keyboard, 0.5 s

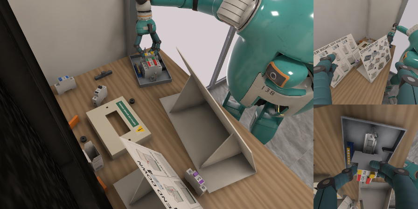R 4 650 810, 12 94 -32, 86 6 50, 31, tips 0 -25 145, 12 16 144, -12 30 147. L 472 326 188, -82 40 41, 45 0 89, 126, tips 0 75 145, 12 -74 147, -12 -74 147. Base. Camera 739, 5 78 62, 100 -7 0

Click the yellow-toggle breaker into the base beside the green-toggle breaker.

R> f13 s2 x15
